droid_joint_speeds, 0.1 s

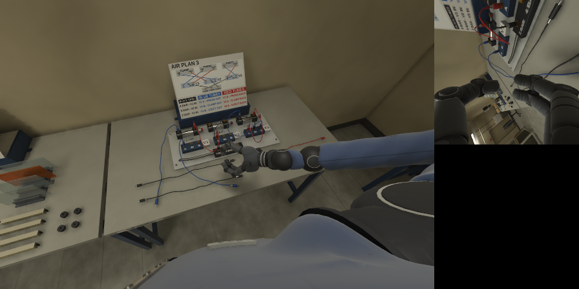R joints 39 77 -89 136 6 -16 -104, 527 -173 149, 55 68 -48, -60 -9 -80, 24, tips 0 -25 159, 15 22 160, -15 22 160. Torso joints 884. Base. Head -16 53. Camera 124 -30 829, 57 -17 -80, -28 -96 0

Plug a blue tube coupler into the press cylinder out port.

[0.17, -0.03, 0.06, 0.21, -0.56, -0.64, -1.20, 0.84, 0.000, 0.000, 0.000, 0.000, 0.000, 0.000, 0.000, 0.000, 0.000, 0.000, 0.000, 0.000, 0.00, 0.00, 0.00]
